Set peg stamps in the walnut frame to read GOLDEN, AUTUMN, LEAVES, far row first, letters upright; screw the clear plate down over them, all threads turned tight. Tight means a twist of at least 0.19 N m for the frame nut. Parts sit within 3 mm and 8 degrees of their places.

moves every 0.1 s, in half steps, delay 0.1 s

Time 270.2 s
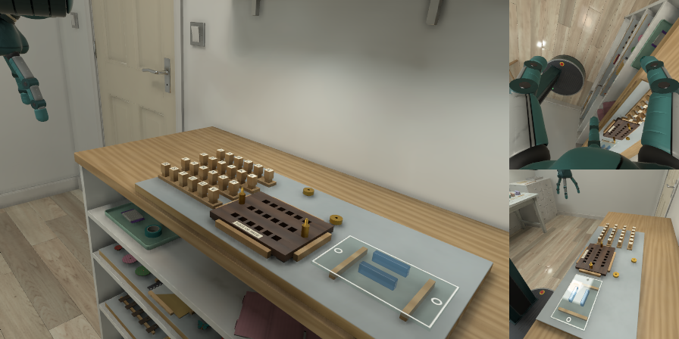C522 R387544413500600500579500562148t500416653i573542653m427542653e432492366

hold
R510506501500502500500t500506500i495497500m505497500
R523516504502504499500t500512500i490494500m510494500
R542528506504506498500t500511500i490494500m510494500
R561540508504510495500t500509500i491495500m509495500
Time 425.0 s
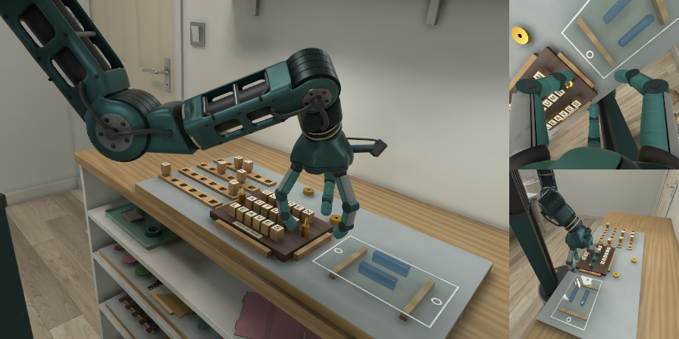C522 R531576381507600495454499411076t500453653i539523653m460523653e454538377

R591502448506528500500
R583508454504528501500
R570514460504526501500
R545520476504522499500
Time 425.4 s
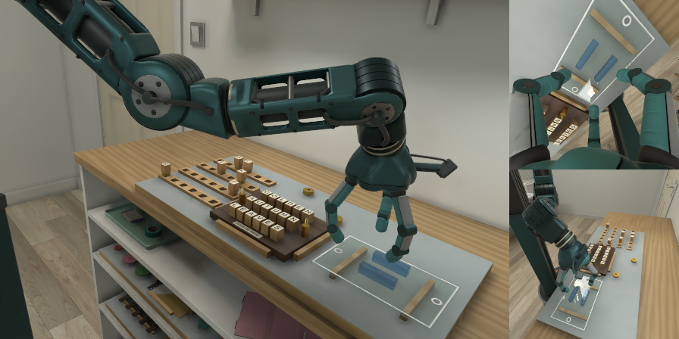C522 R549576371504600498437501422079t500452653i541524652m458524653e469524371

R518522489502516499500
R503514497501508498500
R500504500
hold
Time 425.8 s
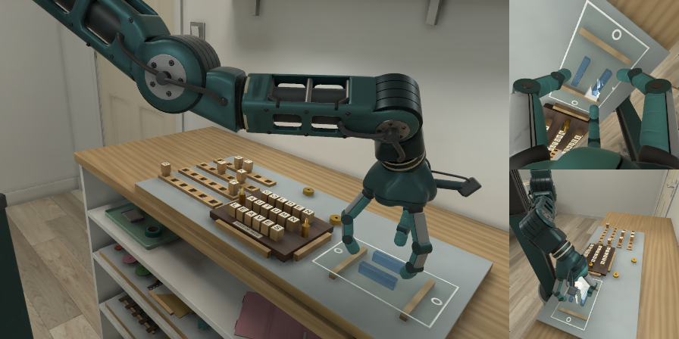C522 R553580368504600500430503429079t500452653i541524652m458524653e474518369

hold
R503516503
R505530506501502498500
R503534505
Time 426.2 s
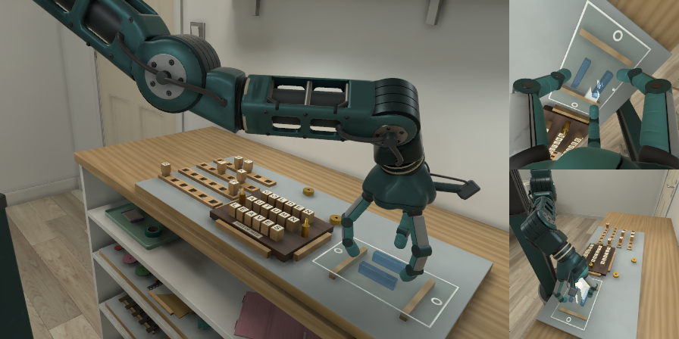C522 R553582369504600500430503429079t500452653i541524652m458524653e474517369

R499532502
R500520500
hold
R500500500
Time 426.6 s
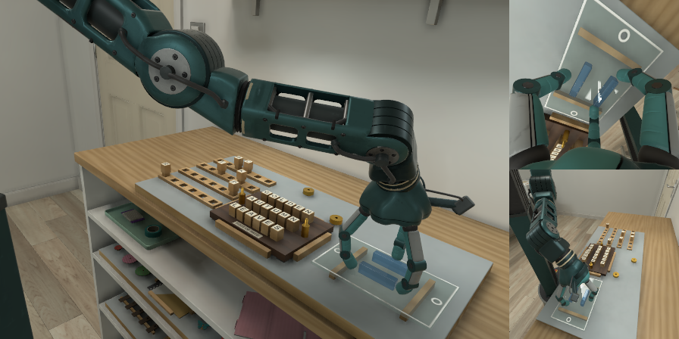C522 R554587369505600500429503429080t500452653i541524652m458524653e475516369

Rt500503500i498499500m502499500
Rt500509500i493496500m507496500
Rt500512500i490494500m511494500
Rt500512500i490494500m511494500
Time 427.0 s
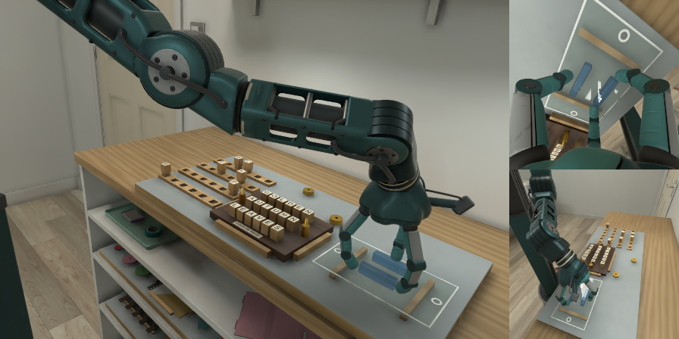C522 R554587369505600500429503429071t500457653i538522653m461522653e475516369

Rt500500499i498499499m502499499
Rt500505498i490494497m510495497
Rt500511496i482490494m518490494
Rt500515496i478488493m521488493
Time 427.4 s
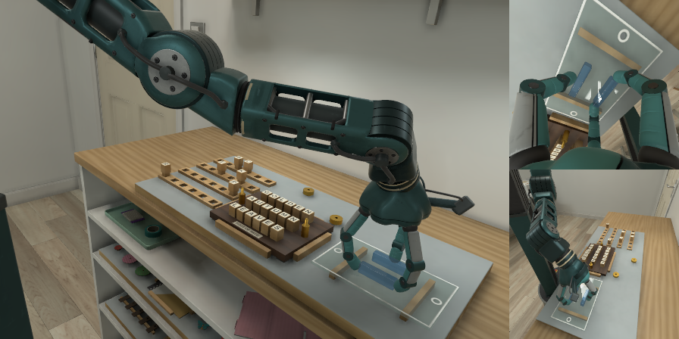C522 R554587369505600500429503429065t500461652i536521652m464521653e475516369

R500498500
R500486500
R500470500
R497452503
R488442511
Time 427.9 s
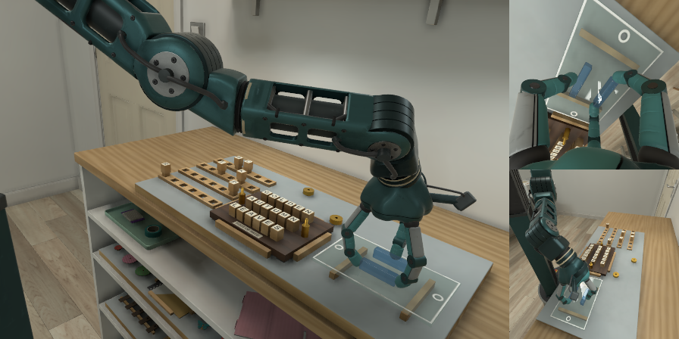C522 R554585369505600500429504429063t500463652i535520652m464521652e474517369

R466448530
R441464551
R426480568
R420490574
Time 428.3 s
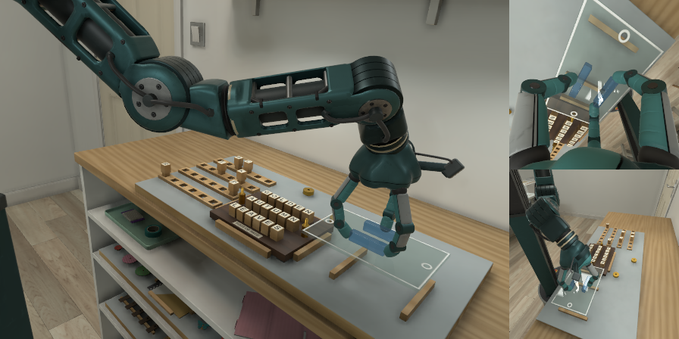C522 R547575375506600500429504429063t500463652i535520652m464521652e467527373

R417498576
R417500576
R417500576
R418500574
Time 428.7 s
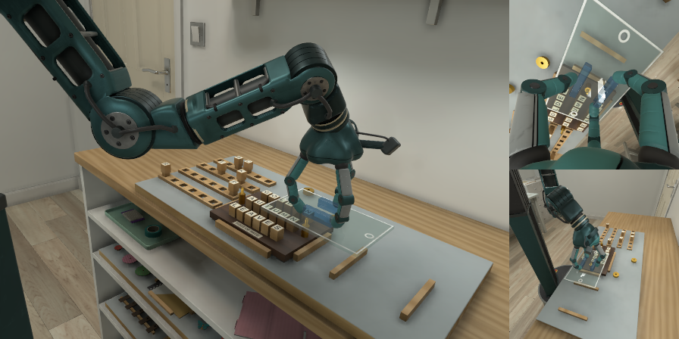C522 R530573391506600499429504429063t500463652i535520652m464521652e452539381

R423502569
R432504561
R454508543
R474510526i479489493m521489493
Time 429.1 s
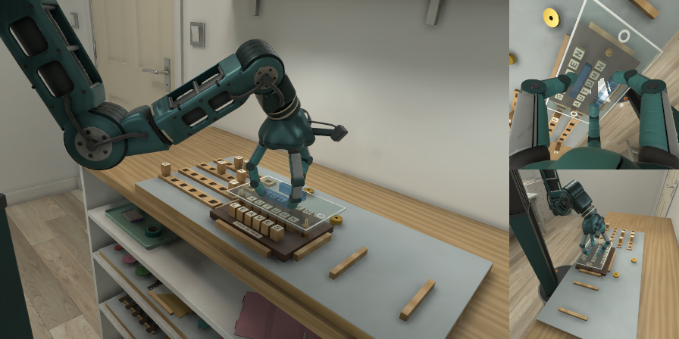C522 R514574405506600499429504429063t500463652i535520652m464521652e439546386

R489506509i479489493m521489493
Ri478489493m521490493
Ri478489493m521490493
Ri478489493m521490493
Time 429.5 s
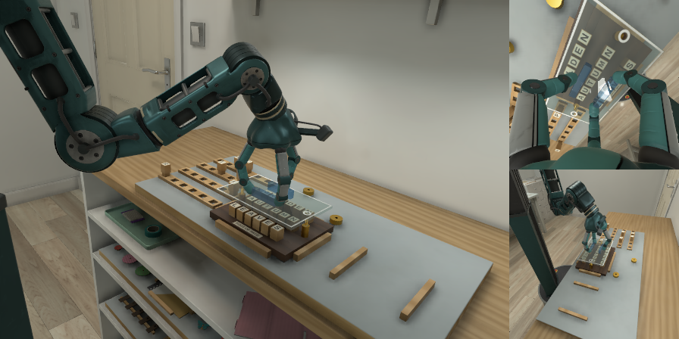C522 R510575408505600500429503429063t500463652i535520652m464521652e436547387

R500500500i478489493m521490493
R502502501i478490493m521490493
R502506501500498500500i478490493m521490493
R500508500t500512496i478490493m521490493
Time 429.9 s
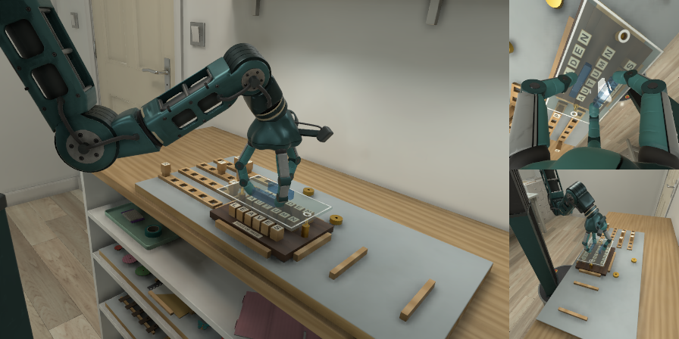C522 R510576408505600500429503429063t500463652i535520652m464520652e436547387

R500510500i478490493m521490493
R500512500i478490493m521490493
R498512499i478490493m521490493
R500512500i478490493m521490494
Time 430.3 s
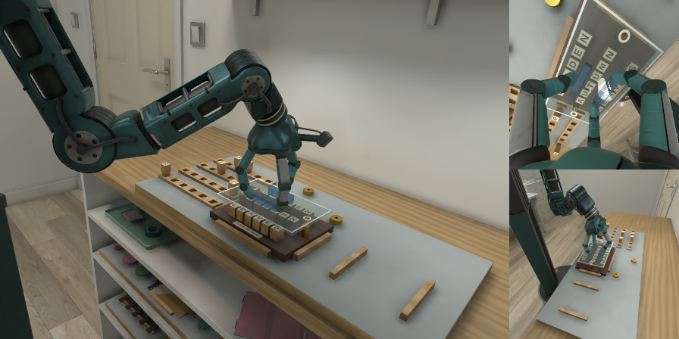C522 R510578408505600500430503429063t500463651i535520652m464521652e435548387

R500512500t500509498i483492496m516493496
Rt500503499i494497499m506497499
Rt500499500i501500500m499500500
Rt500499500
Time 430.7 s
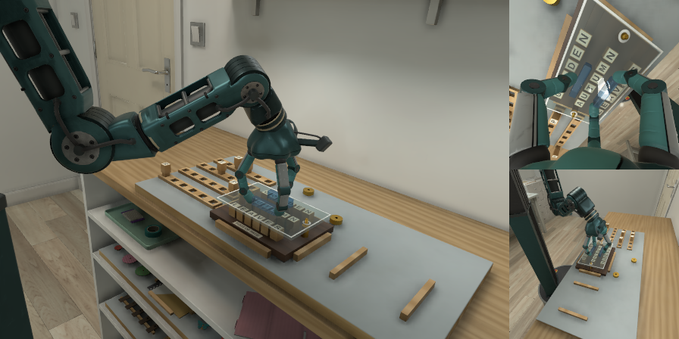C522 R510580408505600500430503429064t500462652i536521652m464521652e434548387

Rt500498500i501501500m499501500
Rt500498500i501501500m498501500
Rt500494500i503502500m496502500
Ri504502500m496502500
Ri503502500m496502500
Rt500498501i501500500m497502500
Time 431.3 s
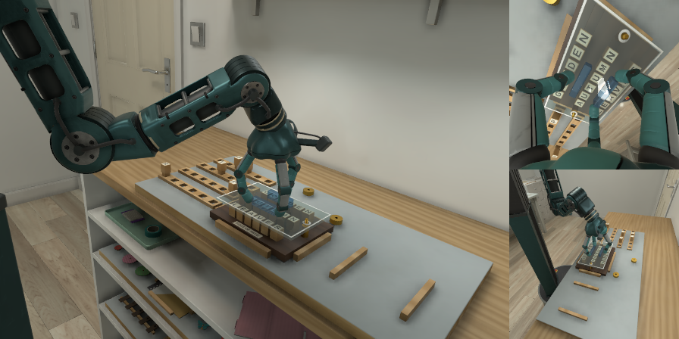C522 R510580408505600500430503429074t500456652i540523652m460523652e434548387

R500498500m497502500
R500488500
R501476502t500503500i498499500m501499500
R510474515500496500500t500508500i493496500m508495500
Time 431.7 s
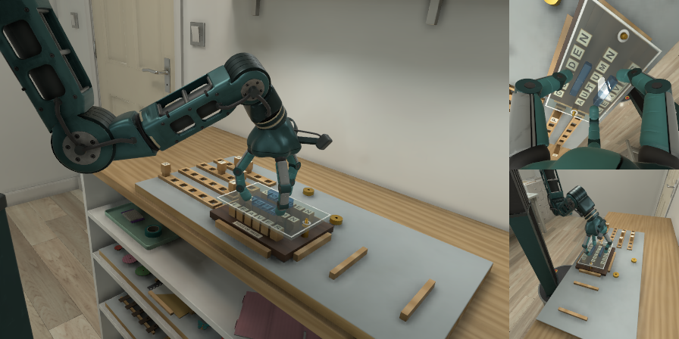C522 R510578409505600500430503429078t500454653i541524652m457525652e435548387

R521478533500490500500t500512500i490494500m510494500
R539490559499484502500t500512500i490494500m510494500
R551500580499480504500t500511500i490494500m510494500
R556506592499478504500t500505500i494497500m510494500
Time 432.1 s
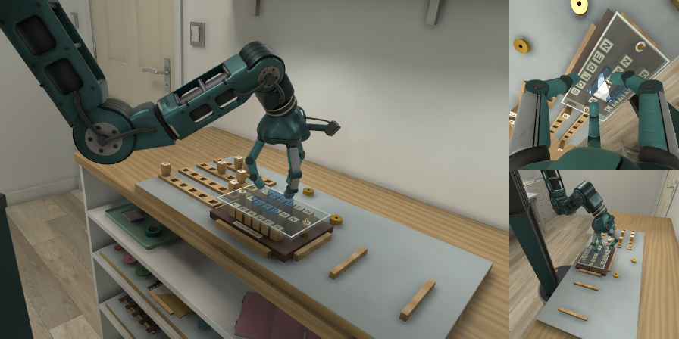C522 R516575418504600500436502423054t500467653i531518652m467519652e441545390

R558510592501478502500t500504500i496497500m504498500
R558512592502478501500i496498500m504498500
R557514590502478501500t500503499i497498499m502499499
R551528580502476501500t500508498i491495497m509495497
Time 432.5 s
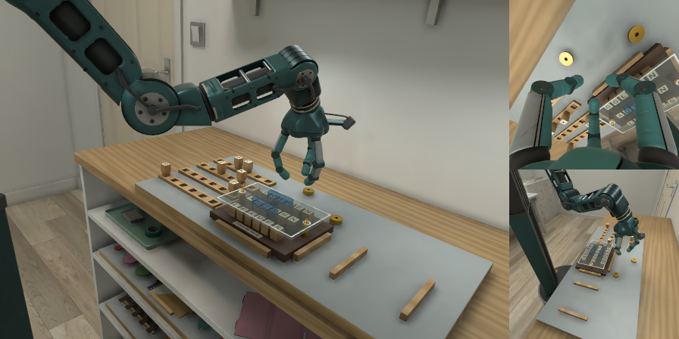C522 R528577437502600500450500414041t500472653i525514652m474515652e456535399

R540540562502478501500t500501500i499499500m501500500
R523542534500482500500t500503499i495497499m504498499
R509532513500488500500t500496501i503502502m498501502
R501518502502492499500
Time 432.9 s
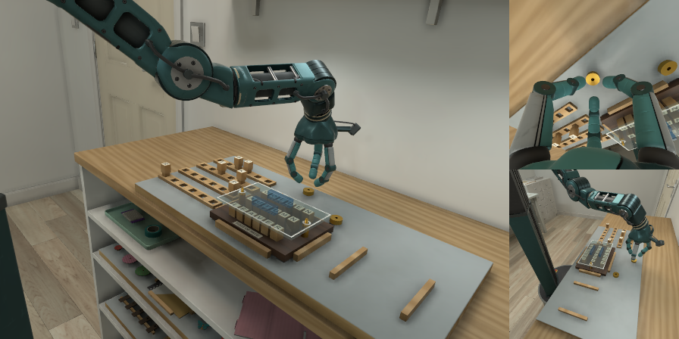C522 R535585448500600499463499407032t500476651i520512651m478513651e467522407

hold
hold
hold
R500516500499502502500
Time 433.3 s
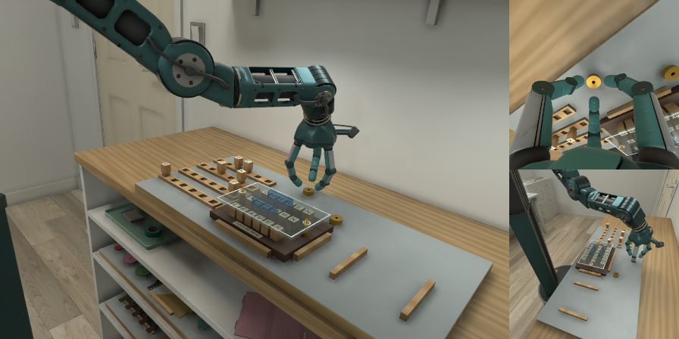C522 R535586448500600500465501406037t500473652i523513653m477513653e468520407

R499530502
R499528502
R499520502
R500510500
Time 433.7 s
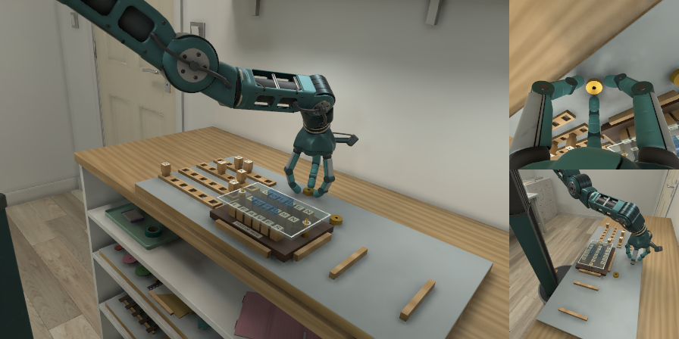C522 R535592449499600500464500407037t500473652i523513653m477513653e470518408

hold
hold
Rt500502500i497498500m503498500
Rt500505500i495497500m505497500
hold
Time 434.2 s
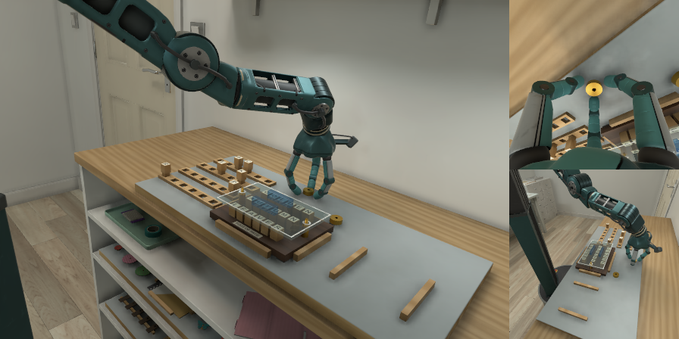C522 R535592448500600500464500407035t500474652i523513653m478513653e470518408

Rt500505500i495497500m505497500
Rt500505500i495497500m505497500
Rt500505500i495497500m505497500
Rt500499500i494497499m500500499
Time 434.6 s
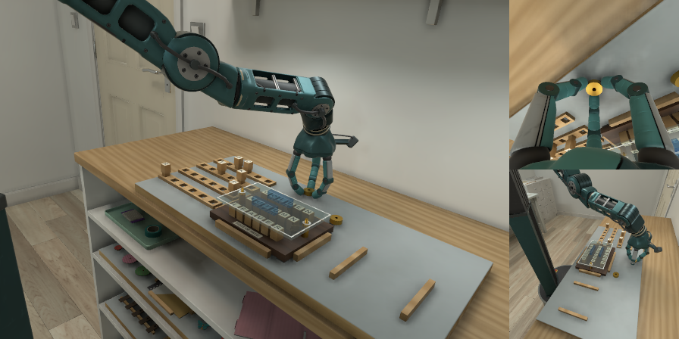C522 R536592448500600500464500407024t500480653i518511653m483510653e470518408

Rt500502499i496498498m503498498
Rt500506497i493496496m508496496
Rt500510496i490494494m512493494
Rt500510496i488493494m513492494
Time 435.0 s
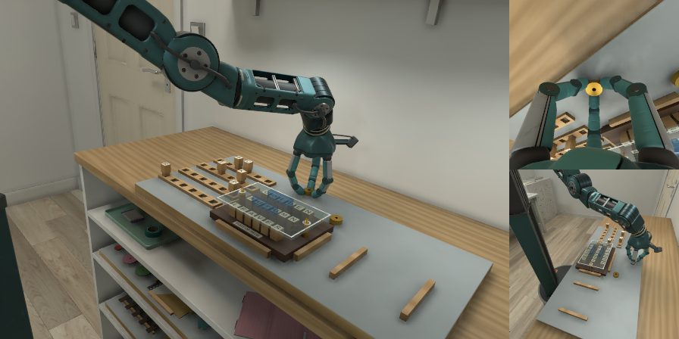C522 R535592448500600500464500407022t500481652i517510653m483510652e470518408

Rt500508497i490494495m511494495
Ri490494496
hold
hold
R500496500
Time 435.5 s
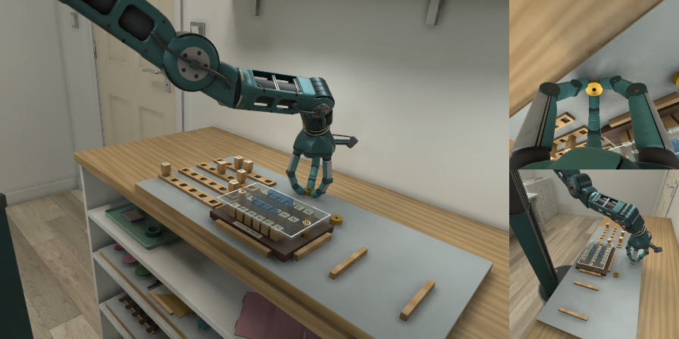C522 R535592448500600500464500407021t500481652i517510652m484509652e470518408

R500484500e500482500
R502466501e502462501
R502450501e500458500
R498446499e494466498
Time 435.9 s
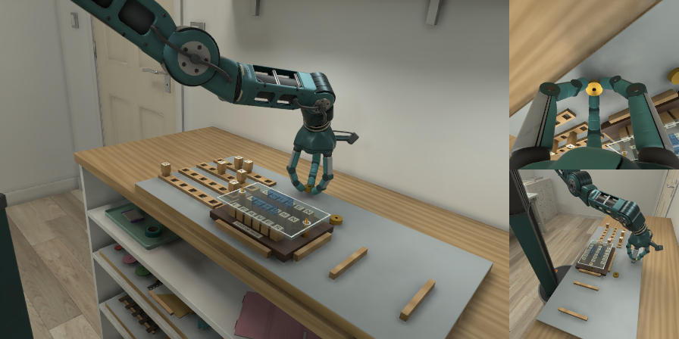C522 R536589449500600500464500407021t500481652i517510653m484509652e470514408

R498452499e496464499
R500460500e500458500
R500462500e500458500
R500462500e500458500
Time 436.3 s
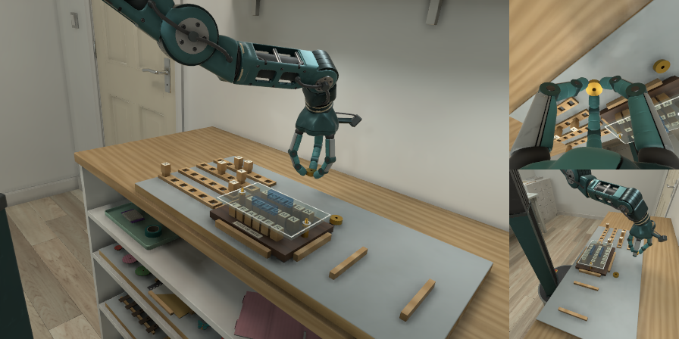C522 R535579449500600500464500407021t500481652i517510653m484509652e469506408

R500474500e503456503
Re503472503
hold
hold
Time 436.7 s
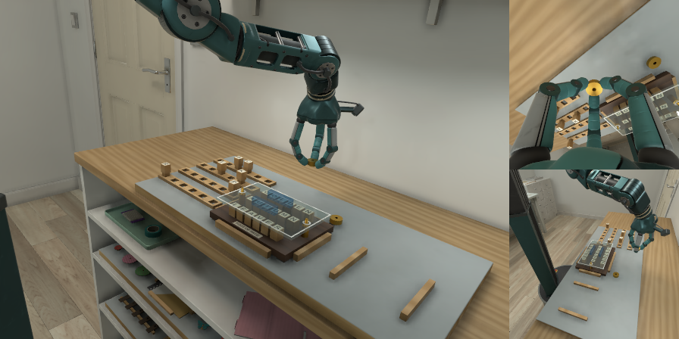C522 R535573448500600500464500407021t500481652i517510653m484509652e470498408

hold
R500498500m510493495
R496498499500496500500m510493495
R491500495500488500500m510493495
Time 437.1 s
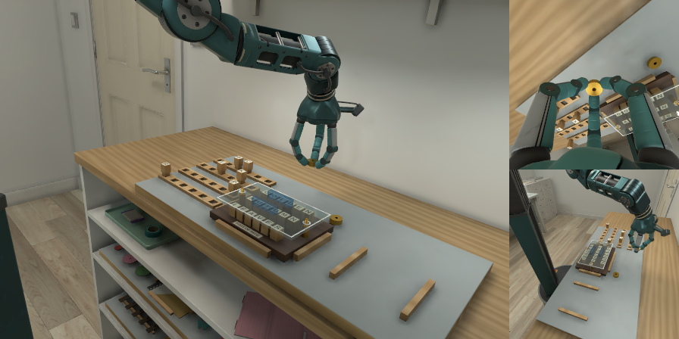C522 R535573449500600500464500407021t500481652i517510653m484509652e470499408

R483500489500480500500m510493495
R472500481500470500500m510493495
R456502472500464500500t500509496m510493495
R444504465500462500500i489493494m510492495
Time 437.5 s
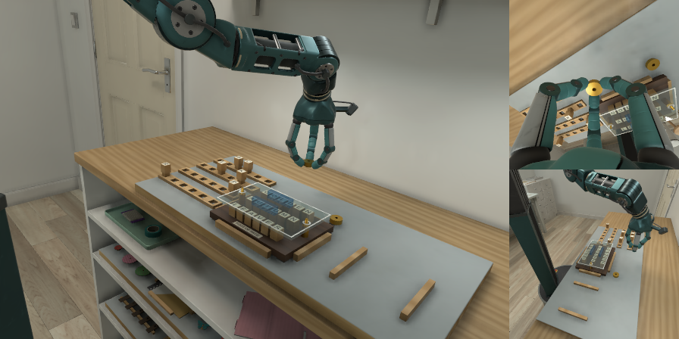C522 R532573446500600500478500402021t500481652i517510653m484509652e468503406

R435504460500462500500i489493494m511492495
R433504457499462502500i489493494m511492495
R431504457499462502500i489493494m511492494
R433504459499462502500m511491494
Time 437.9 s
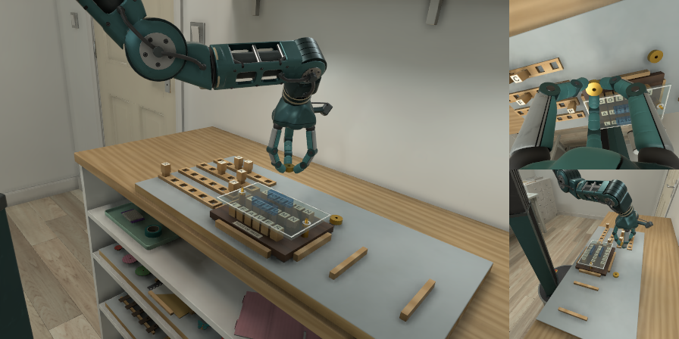C522 R519574438501600500506500400021t500481652i516510653m484509653e457514400

R433506459499460502500m511491494
R433506459499460502500m511491494
R439506461498462501500m511491494
R449506468498462501500i489493495m511491494
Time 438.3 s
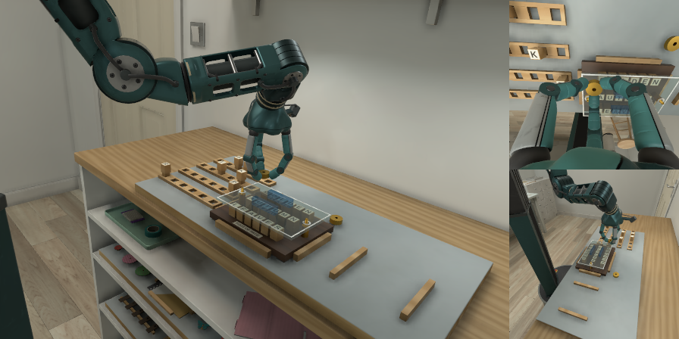C522 R505575429501600501535500406021t500481652i516509652m484509653e447522394

R463508477499464502500i489493495m511491494
R477510485499470502500t500508497i491494496m509492495
R492510493499480502500i490493495m509492495
R498506499i490493495m509492495
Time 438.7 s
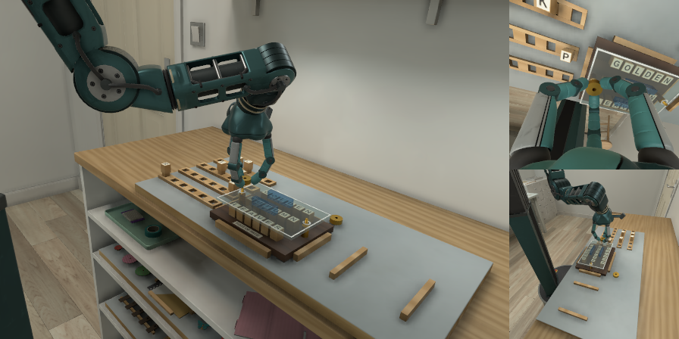C522 R496577424501600500557500418021t500481652i517510653m484509653e443525392

Ri490493495m509492495
Rt500509496i490493495m509492495
Ri490493495m509491495
R498500499i490493495m509491495
Ri490493495m509491494
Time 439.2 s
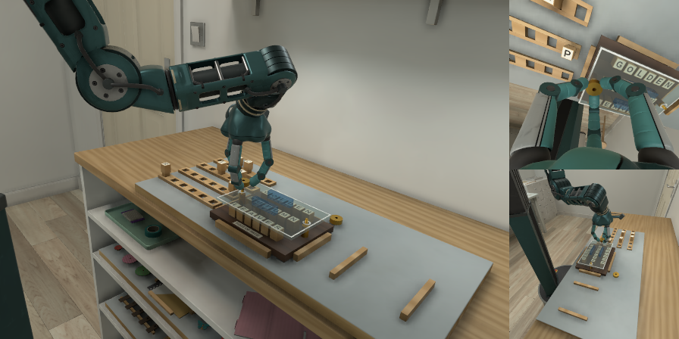C522 R496577424500600500561500420021t500481652i517510653m484509653e443524393

R499504498498500501500i490493495m509491494
R498506499i490493495m509491494
R500506500i490493495m509491495
R500508500i491493495m509491495
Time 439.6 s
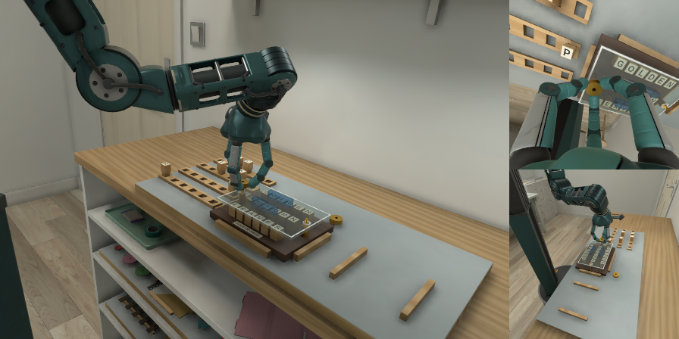C522 R496578424499600499560500420021t500481652i517510653m484509652e443524393

R500506500500516500500i491494495m509491495
R500502500501556498500i491494495m509491495
R498500499501590498500i490493495m510491495
R498500499501604498500i490493495m511490494
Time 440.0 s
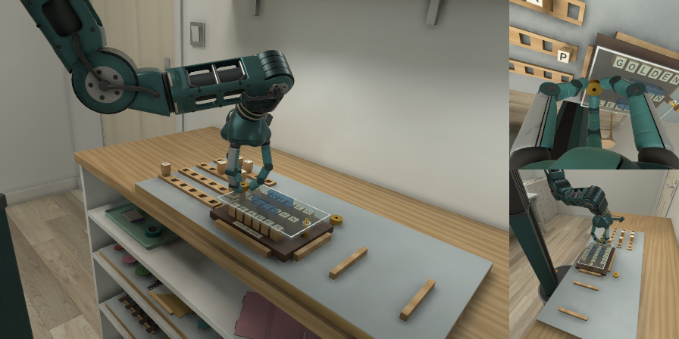C522 R496580424499600499545499411021t500481652i516510653m484509653e440526392

R498500499501606498500t500510496i490493495m511490494
R498500499501608498500t500509496i490493495m510491494
R498500499500608500500i490493495m510491494
R498500499500606500500i490493495m510491494
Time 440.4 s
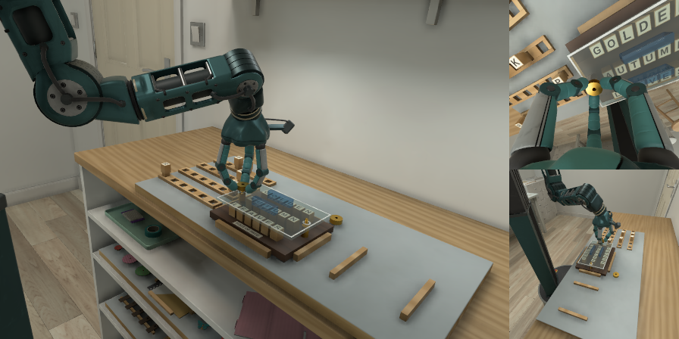C522 R496580424499600500470499405021t500481652i517510653m484509653e428531389

R498498499501590498500i490493495m510491494
R498498501501550496500i490493495m510491494
Rt500510496i490493495m510491494
Ri490493494m510491494
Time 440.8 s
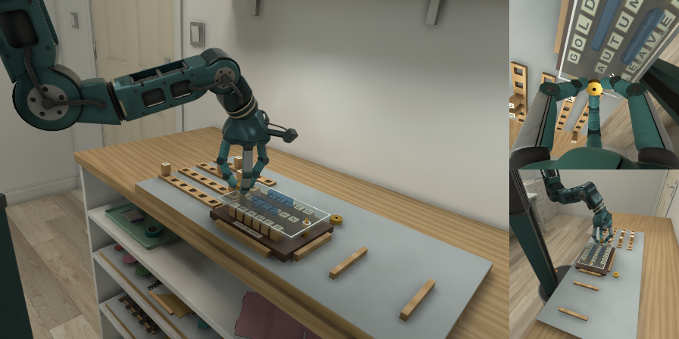C522 R496580424500600501421500439021t500481652i517510653m484509653e421532389

Ri490493494m510491494
R500500500498502501500t500506497i494496497m506494497
R500500500498510499500t500501500i499499500m501499500
R500500500498496499500t500499500i501500500m499500500
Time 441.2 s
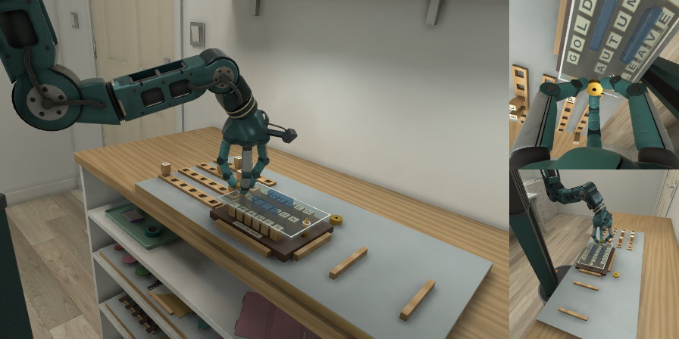C522 R496580424500600500420500441022t500481652i517510653m484509653e421532389

R500500500498450499500t500498500i501501500m499501500
R501500498499408502500t500498500i501501500m498501500
R502500499500392500500t500498500i502501500m498501500
R502500501500388500500t500497500i503501500m497501500
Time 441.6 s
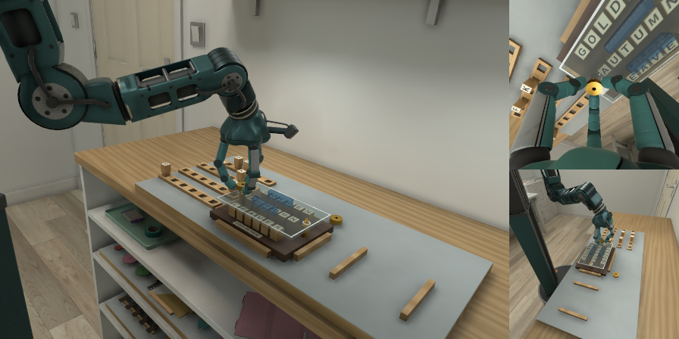C522 R495580424500600499452499413026t500478653i519511653m482510653e424532389

R502500501500388500500t500498500
R502500501502388501500t500506499i494497499m506497499
R502500501501390502500t500506499i494497499m506497499
R500498500499406502500t500506500
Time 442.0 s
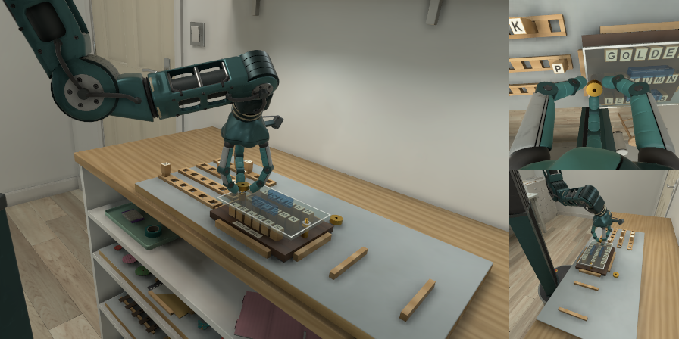C522 R496580424501600500531500405025t500479652i519511653m482510653e435528390

R502498501499446502500t500501500i498499499
R502500501499500502500t500504498i493496497m508496496
R502500501498558499500t500507496i489494495m512493494
R501500498498596499500t500509496i488493494m514492493
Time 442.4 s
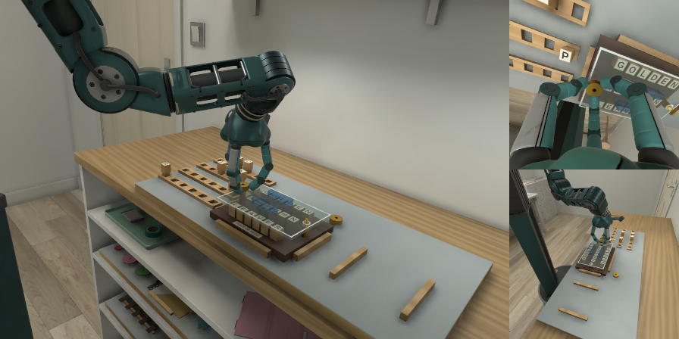C522 R496580424500600500553500415023t500481653i517510653m483510653e442525392

R498498499501610498500t500508496i490494495
R498498499501612498500m512493493
R500500500501612498500
R500498500501612498500t500505498i494497497m507496496
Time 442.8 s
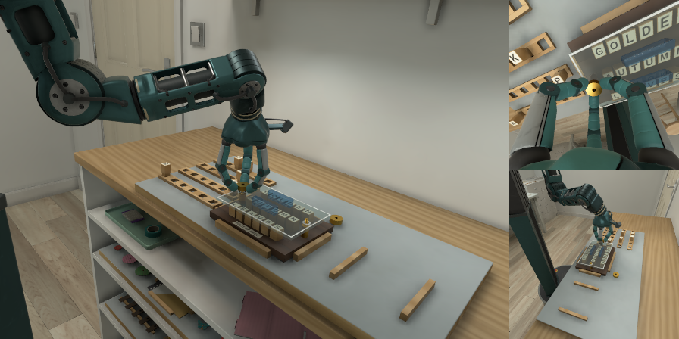C522 R496580424499600499476499403021t500481652i516509652m484509653e430530389

R498498499501612498500t500501500i499499500m501499500
R500498500501576498500t500499500i501500500m499500500
R500498500501494498500t500499500i501501500m499501500
R498500499498422499500t500498500i502501500m498501500
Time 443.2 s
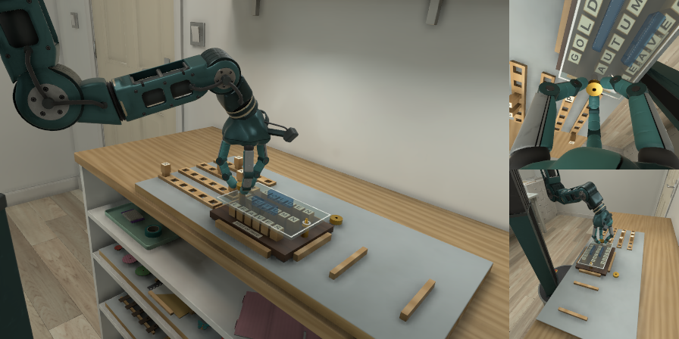C522 R496580424500600500424500435024t500480652i518510653m482510653e422532389

R500500500498392499500t500497500m498501500
R502500501500388500500i502501500m498501500
R502500501501388502500m498501500
R500500500499388502500t500505500i495497499m505497499
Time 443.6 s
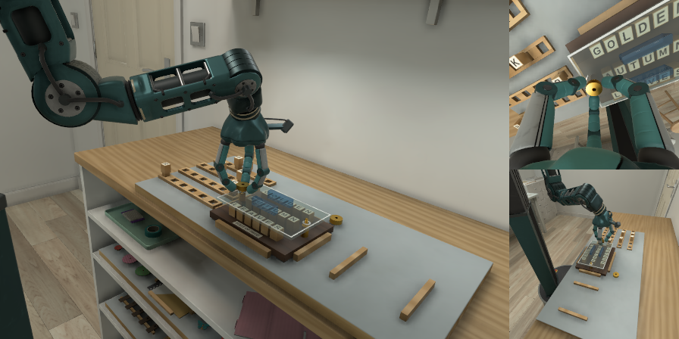C522 R496580424501600499490499400029t500477652i520511653m480511653e429530389

R500500500499388502500t500505500i495497500
R500500500501406502500t500505500
R500498500501448502500t500502499i498499499m502499499
R500500500499500502500t500505498i493496496m507496497
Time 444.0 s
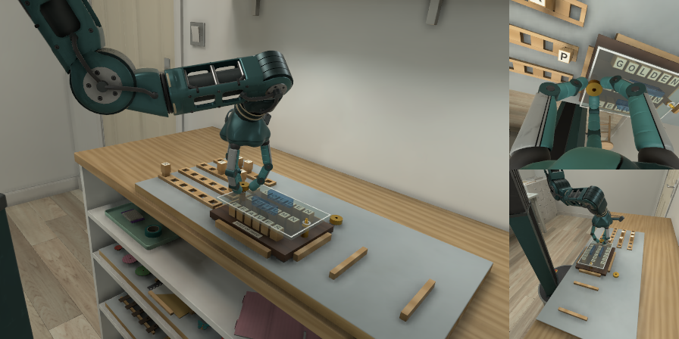C522 R496580424500600500559500419024t500480653i518510654m482510653e441525392

R500500500498556499500t500508496i489494494m511494494
R500500500498596499500t500509496i489494494m512493494
R498498499500612500500
R498498499501612498500
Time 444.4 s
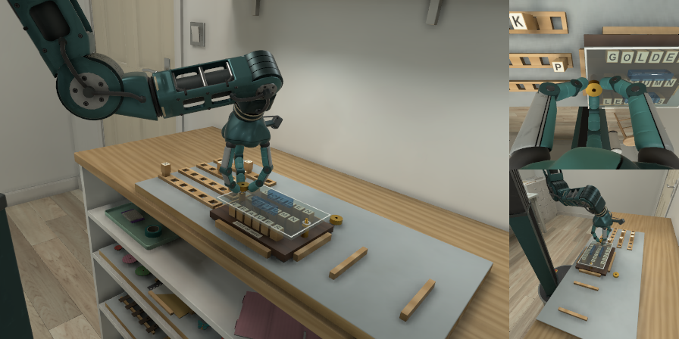C522 R496580424500600499516499401022t500481652i516509652m483510652e437527391

R498500499501610498500
R500498500501612498500t500505498i493496497m507496497
R500498500501612498500t500501500i499499500m501499500
R499498502501594498500t500499500i501500500m499500500
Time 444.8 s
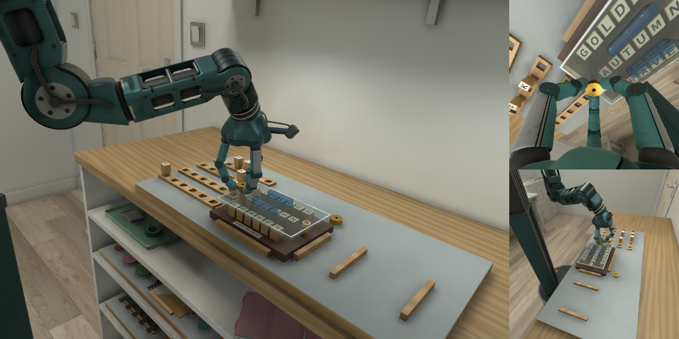C522 R496580424499600500439499421023t500480652i517510652m483510653e425531389

R499498502501552498500t500498500i501501500m499501500
Rt500498499i501501499m498501499
R500500500498502499500t500497500i502501500
Rt500498500i502501499m498501500
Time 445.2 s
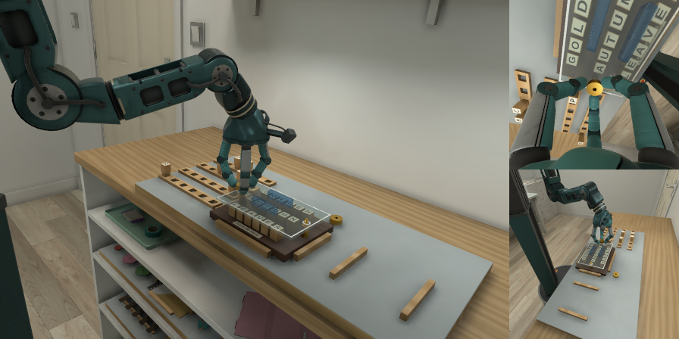C522 R496579424500600500416500445027t500478652i519511653m481511652e421532389

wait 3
R498500499
Ri500500501
R498502499
hold
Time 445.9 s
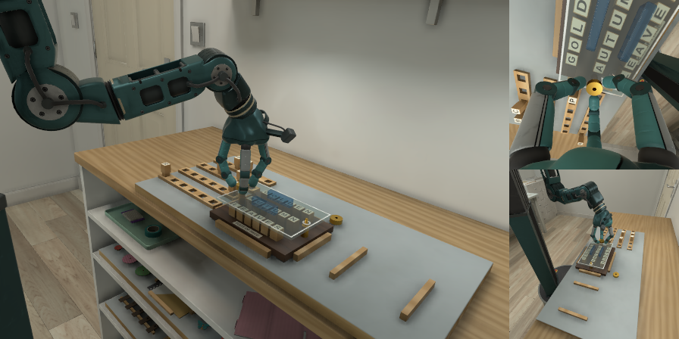C522 R496579424500600500416500445030t500477652i521512652m480512653e421532389

hold
R500500500500454500500
R500500500500410500500
R502500499500390500500
